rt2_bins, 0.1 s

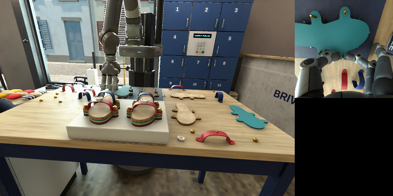R 456 54 30, 0 1 -100, 96 29 1, 14, tips 0 -22 159, 30 95 176, 0 15 161, -30 103 173. Base. Camera 1090 498 284, -88 -32 -36, -35 93 3

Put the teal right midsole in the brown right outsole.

0 128 128 128 128 128 128 237 128 124 130 128 128 128 128 134 130 128 127 129 128 128 128
